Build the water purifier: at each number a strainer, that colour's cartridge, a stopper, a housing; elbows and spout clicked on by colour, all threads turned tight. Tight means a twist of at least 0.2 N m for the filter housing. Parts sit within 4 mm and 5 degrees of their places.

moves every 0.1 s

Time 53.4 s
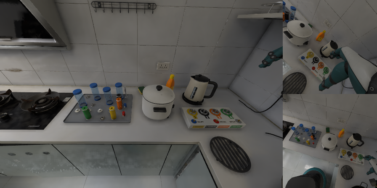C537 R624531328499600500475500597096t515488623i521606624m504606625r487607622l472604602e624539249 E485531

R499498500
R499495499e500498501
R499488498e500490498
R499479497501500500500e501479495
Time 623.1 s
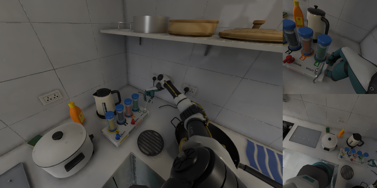C536 R517624406478594473420499561015t515531624i524561626m506562626r490541566l479539559e565587328 E455534

R496440498499502499500t500504500i500493500m500494500
R493454498500510497500t500505500i500493500m500494500
R491471499500518495500t500505500i500493500m500494500
R490485498501525494500t500505500m500494500
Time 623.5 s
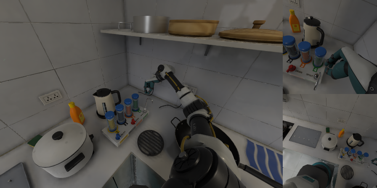C536 R515606406478594475428501569002t515537625i524553626m506554626r490541566l479539559e568581329 E455534

R489491498501528493500t500505500
R488495497502529492500t500505500
R486497498502529492500t500504499i500499500m500498499
R485499499502529492500t501506498i499498499m500497498r500500498l500500499
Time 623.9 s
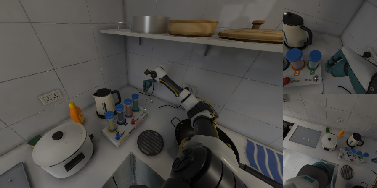C536 R510605406481597485458506591000t515540625i524550626m506551626r490541566l479539559e570583327 E455534

R485499500502529493500t500503499i500499500m500498499l500500498
R485499501502530492500t500503499r500500498
R486499500501530492500t500504499r500500498l500500498
R485500499501530492500t500503499r500500498
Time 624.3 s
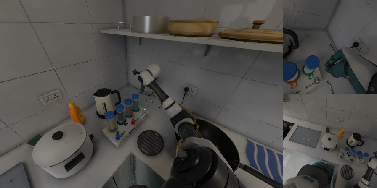C536 R505605407486599494496506600000t515541625i524550626m507550626r490541564l479539557e551598328 E455534

R485500499501529492500
R485501499501529491500
R485501499500529491500
R487501499500524492500
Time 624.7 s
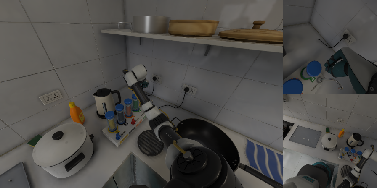C536 R501605408494600499535503594000t515541624i524550626m507550626r490540563l478539557e524604327 E455534

R490500499500518494500
R495499499501510496500
hold
hold
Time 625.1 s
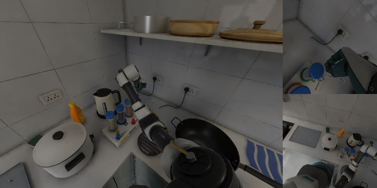C536 R498606408500600500550500587000t515541624i524550626m507550626r490540563l478539557e514603326 E455534

hold
hold
B500500499
B495503490
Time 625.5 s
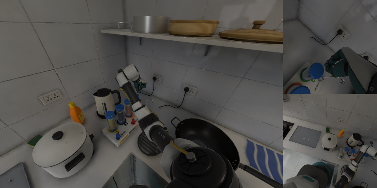C536 R498606408500600500550500587000t515541624i524550626m507550626r490540563l478539557e514602326 E455534

B487509474
B480514461
Rt500503499 B480514460
B485510472
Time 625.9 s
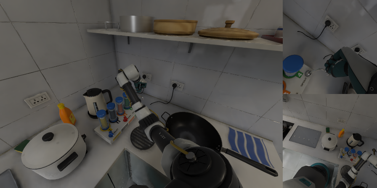C535 R498605408500600501550499587000t515541624i524550626m507550626r490540563l478539557e513603328 E455534

hold
Ri499498499
hold
Rt500504499
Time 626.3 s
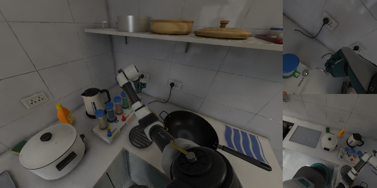C536 R498606408500600500550500587000t515541624i524550625m507550626r490540563l478539557e515602325 E455534

Rr500501499l501500499
Rl501501499
Rr500501498
Rr500500499
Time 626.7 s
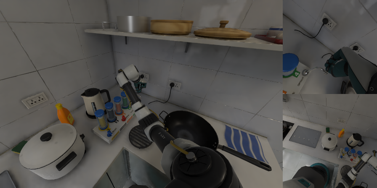C535 R498606408500600500550500587000t515541624i524550625m507550626r490541561l479540556e514603327 E455534

hold
hold
hold
hold
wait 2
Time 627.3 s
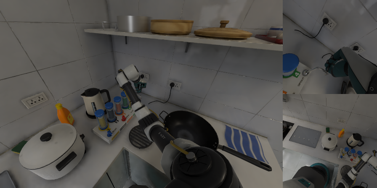C536 R498606408500600500550500587000t515541624i524550625m507550626r490541561l479540555e514602326 E455534

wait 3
R500501498
R499504498
R499504498
hold
